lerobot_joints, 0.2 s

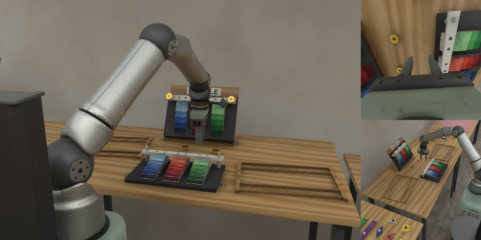R joints 29 44 21 79 -17 59 -97, 627 -168 82, 0 0 -100, -100 -3 0, 41. Torso joints 512. Base. Camera -618 -448 533, 92 26 -28, 27 -96 -1
{"j1.pos": 28.8, "j2.pos": 44.4, "j3.pos": 20.5, "j4.pos": 79.4, "j5.pos": -16.5, "j6.pos": 59.1, "j7.pos": -97.1, "grip.pos": 37, "t1.pos": 512.0, "forward.pos": 0.0, "left.pos": 0.0, "turn_left.pos": 0.0}

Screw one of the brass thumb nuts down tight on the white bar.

{"j1.pos": 27.4, "j2.pos": 52.1, "j3.pos": 19.8, "j4.pos": 66.7, "j5.pos": -17.8, "j6.pos": 63.7, "j7.pos": -99.9, "grip.pos": 37, "t1.pos": 512.0, "forward.pos": 0.0, "left.pos": 0.2, "turn_left.pos": 0.0}
